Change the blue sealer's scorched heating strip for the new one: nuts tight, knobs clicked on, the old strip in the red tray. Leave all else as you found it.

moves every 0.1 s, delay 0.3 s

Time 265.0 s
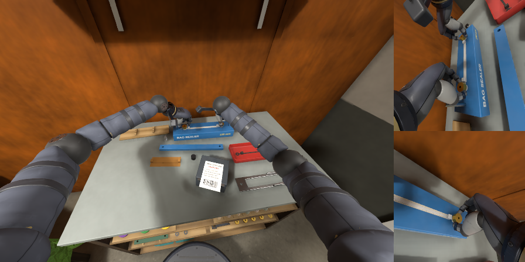C543 R532618393519598502516495599011t514529624i515565625m506544564r490541558l478541552e569588306 L480618387495598519413505451011t517472624i515435625m506457564r490459558l478460552e408571309 E500543

Rt500497500i500502500 Li500498500
Lt499501500
hold
R500500500500497500500m500500501 L501500500500497500500
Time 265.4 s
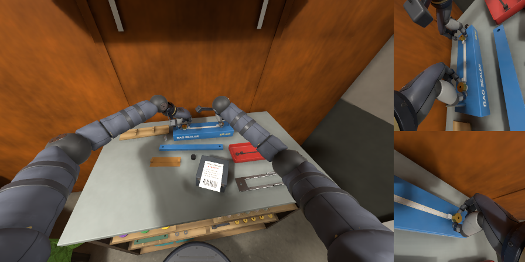C543 R532617393519598502516495599015t514526624i515568625m506544566r490540559l478541553e569588306 L480617387495598519413505451014t517474624i515432625m506457566r490460559l478461553e408571309 E500543

R500500499500484500500i500501500m500500504r500500502l501499503 L501501500500484500500e502506500
R500500499500470500500m500500506l501498503 L501500500499470500500e506516498
R502500498500460500500t501499500m500500502r500501504l500500502 L502499500500460500500
R502500498500455500500m500500502r500500504l500500502 L502499501500455500500i500501500
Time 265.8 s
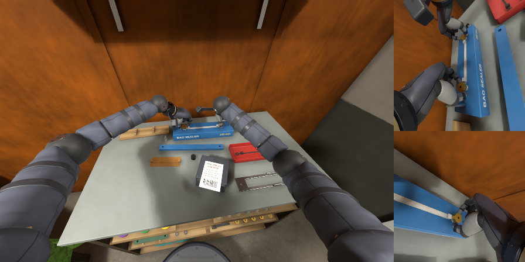C543 R532617393519598504506495600016t514525624i515569625m506543567r490540559l478541554e572589305 L480618388493598519419505442015t516474624i515432625m506457566r490460559l478461553e408572309 E500543

R502500499500453501500m500500502r500500504 L502500502500453500500t500501500
R501500499500453501500l500500502 L501500502500453501500i500499500m500500502r500500503l501500502
R502499500500454501500m500500502r500500502 L501500501500454501500t499501500m500500505l501501503e541497511
R502499500500455501500m500500502 L501500501500454501500t499501500r500500503l500500504
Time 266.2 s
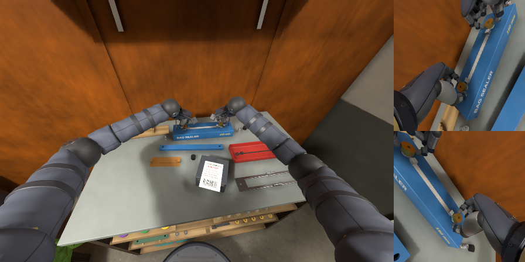C543 R532618393514598514445496584017t515524624i515570625m506543571r490540564l478540557e583588302 L480618388484598510469505405015t516474624i515432625m506457566r490460559l478461553e416576311 E500543

R501499500500463501500t500503501i500495500m500500502l501499501 L500500501500463501500t499496500i500504500m500499506r500499505l500500505e541492508
R500499500500481501500l501499501 L500500500500481501500
R499499500500495500500t500504500i500495500 Li500504500
Rt500505500i500494500 Lt500501500i500504500
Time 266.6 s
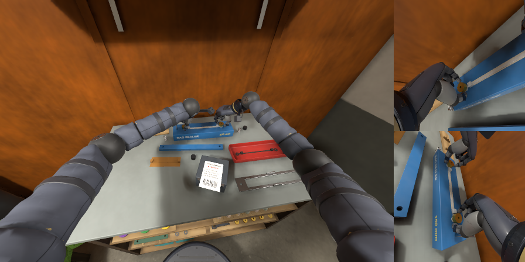C543 R532618393502598519406495535016t515525624i515569626m506543573r490540566l478540559e581583305 L480618388481598499531505405015t515475624i515431625m506457572r490460563l478461558e433575314 E500543

R500500499500509499500t500501500i500494500 L500500499500509500500t500497499i500503499
R500501500500526500500t500502499i500497499 L500500499500527500500t500490498i501509498m500500498r500500498l500500498
R499501500500539500500t501509498i501492498m500500499r500500499 L499500498500540500500t501484496i502515495m500500497r500500497l501500497
R498500500500545500500t501515496i502486495m500500497r500500497l500500498 L499500498500544500500t501484496i503516495m500500497
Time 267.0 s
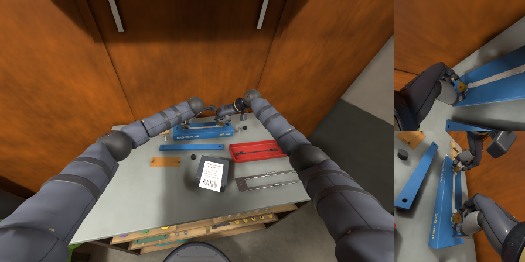C543 R532617393502598519407495535012t515526625i515564626m506543574r490540566l479539559e581583305 L480617388480598499531505405013t515473624i515434625m506456574r490460566l479461560e433574314 E500543

R498500501500546500500t503518495i503481494l501500497 L499500498500546500500t500484496i503517495m500500497r500500497l501499497e460498490
R499500501500547500500m500500497r500500497 L499500498500547500500t500484495m500500497r500500497
R499500501500547500500i503482494m500500497r500500497l501501497 L498500498500547499500m500500497l500500498
R499500501500544500500m500500497r500500497 L498500499500544499500m500500497r500500497l500500498e482493495
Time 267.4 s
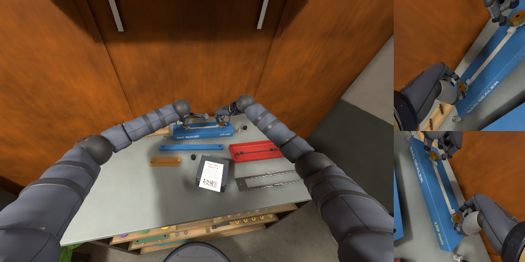C543 R532618393513598514445495583010t514528624i515564626m506543572r490540564l479539557e584587302 L480618388483598510469505405010t516471624i516435625m506456571r490460562l479461556e416575311 E500543

R499499501500540499500m500500497r500500497l500500498 L498499500500540499500
R499499500500527499500m500500497r500500497l500500498 L499499500500527499500m500500497r500499497l500499498
R500499500500511499500t502515496i502483495 Lt500486496i502515495
R500499499t501507498i501492498m500500499r500501500 L500499500500502500500t500493498i501507498m500500499r499500500
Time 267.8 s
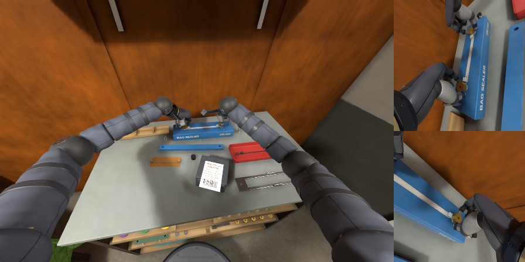C543 R532618393519598504506495600010t515529624i515564626m507543568r491540560l479540554e572587306 L480618387492598518418504443010t516470624i515435625m506456567r491460559l479460554e408573309 E500543

Rt500499500i500501500m500500502r500500502l500500501 Lt499500500i500499500m500500502r500501501l500501501
R500500499500489500500t500498500i500502500 L501500500500488500500t499501500i500498500
R500500498500473500500t500497500i500502500 L501500500500473500500t499502500i500497500e501502500
R502500498500463500500t500496500i500503500 L502500500500463500500t500503500i500497500
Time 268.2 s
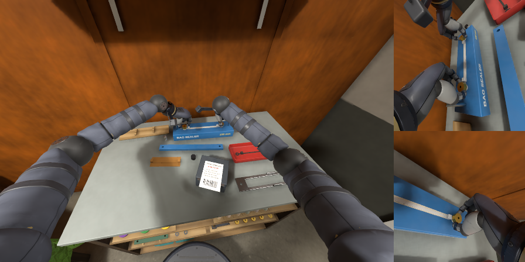C543 R532617393520598502516495599012t514528624i515565626m507543567r491540559l479540553e569587307 L480618388495598519413505451011t516471624i515434625m506456566r490460558l479460553e408573309 E500543

R502500498499457500500t500497500i500504499m500500502r500500502l500500502 L503500501500458500500
R501500498499454501500m500499503r500500503 L502499501500454500500r500500501
R501500499500454501500t501500500i500501500m500500504r499501503 L501500501500453500500t500501500m500500503r500500502l500500502
R502500500500454501500r499501503l500500502 L501500502500454501500m500501505r499499504
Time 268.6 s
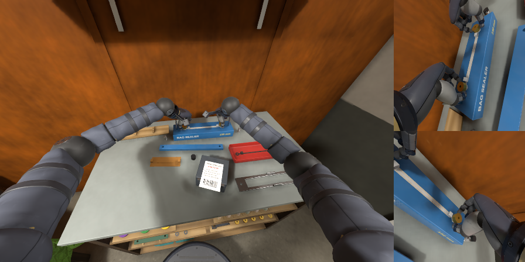C543 R532618393517598511467496594017t514524624i515569626m507543569r491540561l479540555e580588303 L480618388486598514447505415016t516474624i515431625m506456567r491460559l479461553e411574310 E500543

R503499500500454501500i500499500m500500502r500500502 L501500502500454501500m500500502r499499504e546496511
R502498500500458501500t500504500i500495500m499500502r500500502l500499503 L501500501500457501500t499496500i499504500m500500504r500500505l501500505
R500499500501474501500t500505500i500494500 L500500500500474501500i500505500
Ri500494500 Lt500496500i500505500
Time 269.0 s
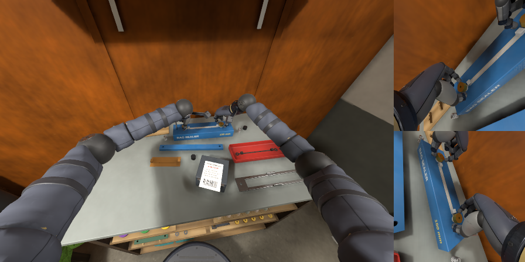C543 R532618393506598518415496552018t515524624i515571626m507543573r490540565l478540557e584584303 L480618388481598502513505401017t516475624i515430625m507457571r490459562l478461555e427574314 E500543

Rt500499500i500493500 Lt500500499i500502500
R499500499499503500500t500503499i500495499 L499500499500503500500t500494498i501507498m500500499r500500499l500500499
R499501500499518500500t501511497i502489496m500501498r500500498l501500498 L500500499500518500500t500487497i502513496m500500497r500500497l500500497
R499501500500535499500t502515497i502488496m500500497r500500497e509517489 L500500498500535500500t501483496i503517495
